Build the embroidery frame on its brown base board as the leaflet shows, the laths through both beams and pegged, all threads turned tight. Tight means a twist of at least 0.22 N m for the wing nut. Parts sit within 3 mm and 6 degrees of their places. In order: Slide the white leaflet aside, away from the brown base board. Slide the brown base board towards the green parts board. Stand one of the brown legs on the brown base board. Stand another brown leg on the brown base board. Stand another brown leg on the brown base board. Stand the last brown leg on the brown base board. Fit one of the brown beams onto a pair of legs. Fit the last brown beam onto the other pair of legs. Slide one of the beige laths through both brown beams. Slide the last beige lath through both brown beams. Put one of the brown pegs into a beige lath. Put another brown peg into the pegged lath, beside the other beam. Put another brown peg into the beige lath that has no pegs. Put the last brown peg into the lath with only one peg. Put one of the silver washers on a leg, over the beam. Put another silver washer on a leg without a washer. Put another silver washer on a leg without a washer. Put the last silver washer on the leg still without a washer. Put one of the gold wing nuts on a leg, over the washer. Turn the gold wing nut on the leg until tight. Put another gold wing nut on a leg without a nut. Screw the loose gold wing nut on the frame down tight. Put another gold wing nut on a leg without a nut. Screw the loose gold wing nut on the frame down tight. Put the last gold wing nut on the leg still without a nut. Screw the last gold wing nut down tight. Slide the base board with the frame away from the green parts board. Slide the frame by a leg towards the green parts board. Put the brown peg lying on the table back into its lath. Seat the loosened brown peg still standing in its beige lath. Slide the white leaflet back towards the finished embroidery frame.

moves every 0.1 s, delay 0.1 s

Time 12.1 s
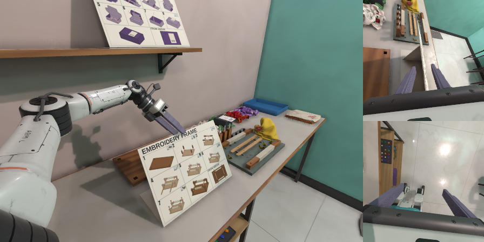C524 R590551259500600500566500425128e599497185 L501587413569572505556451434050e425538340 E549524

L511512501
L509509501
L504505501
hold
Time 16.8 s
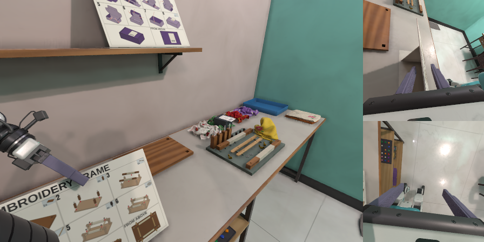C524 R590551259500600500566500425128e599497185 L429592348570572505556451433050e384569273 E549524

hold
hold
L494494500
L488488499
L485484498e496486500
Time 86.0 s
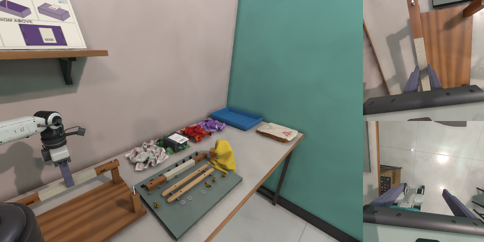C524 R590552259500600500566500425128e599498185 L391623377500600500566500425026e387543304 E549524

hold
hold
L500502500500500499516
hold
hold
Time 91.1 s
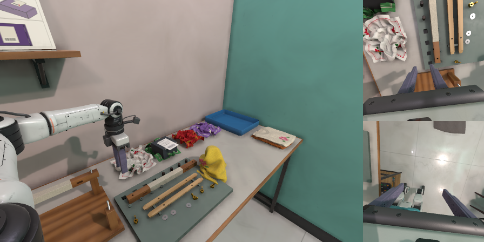C524 R590552259500600500566500425128e599498185 L441619394500600500565500424042e406544328 E549524

L547515516
L547515516501501500500
L546515516
L546514515
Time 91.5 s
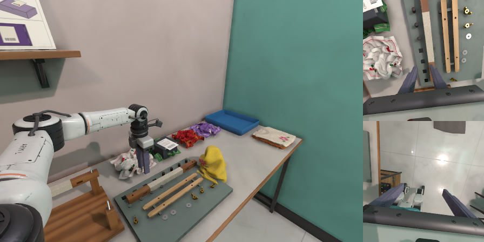C524 R590552259500600500566500425128e599498185 L464627402500600500564500423042e426549341 E549524

L543513514
L532511511e533505510
L521507507e522500506
L510502504e510501502
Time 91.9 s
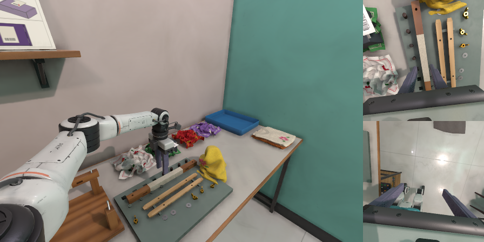C524 R590552259500600500566500425128e599498185 L481632407499600500564500423042e441551346 E549524

Le501502500
L499501500
hold
L500501500
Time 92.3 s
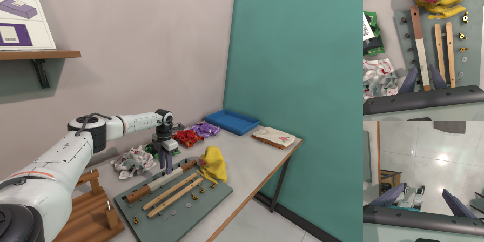C524 R590553259500600500566500425128e599498185 L483633408500600500564501423042e441552346 E549524

L496508499
L493516497
L494520497499500500500
L497521498
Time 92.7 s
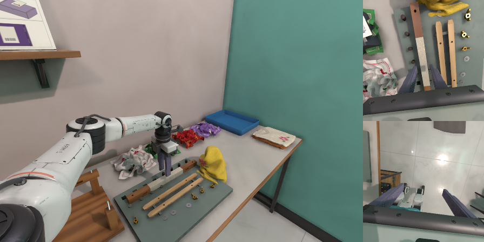C524 R590552259500600500566500425128e599498185 L481638407500600500564501423042e440554346 E549524

L499521498
L499519499
L500513500
L500508500
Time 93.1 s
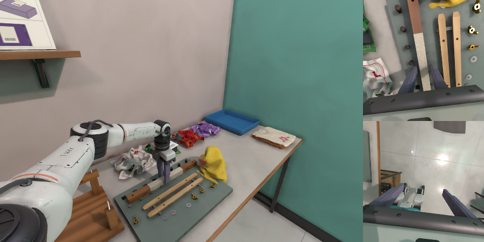C524 R590553259500600500566500425128e599498185 L480646406500600500564500423042e442557346 E549524

L501504501
hold
L500500500
hold
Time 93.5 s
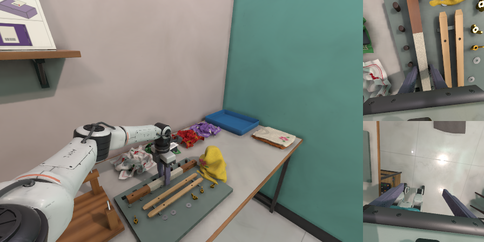C524 R590553259500600500566500425128e599498185 L480648407500600500564500423042e443558346 E549524

hold
hold
L500500500500500500460
hold
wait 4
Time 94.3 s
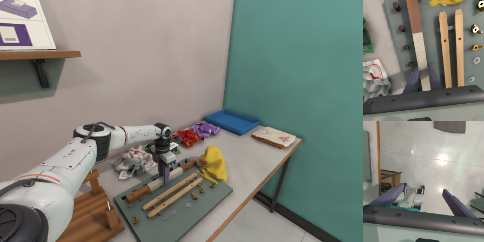C524 R590553259500600500566500425128e599498185 L480648407500600500564500423026e443558346 E549524

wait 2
L500493500
L498484499
L492474496
L484467492
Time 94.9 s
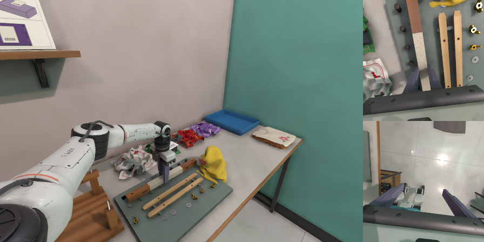C524 R590553259500600500566500425128e599498185 L479643406500600500564500423026e438555345 E549524

L473468488
L465473484
L461477481
L461478478
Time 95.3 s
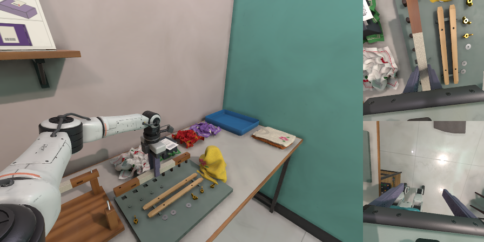C524 R590553259500600500566500425128e599498185 L469632401500600501564501423026e426550341 E549524

L465479473
L470479468
L475479463499499500500
L480480460e467494470
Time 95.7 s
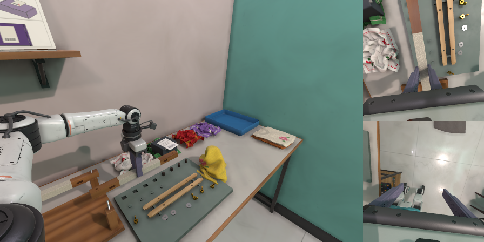C524 R590553259500600500566500425128e599498185 L452621388500600501564501423026e404543327 E549524

L484480457
L488480456
L492481456
L495483459
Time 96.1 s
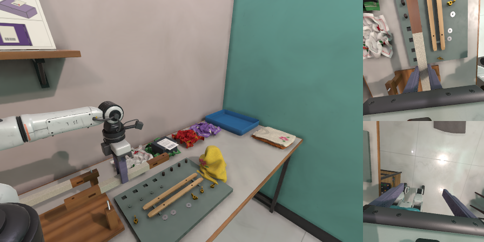C524 R590552259500600500566500425128e599498185 L446613371500600501565501424026e395542316 E549524

L496488469
L498492480e493503488
L500496491e498503496
L500499497
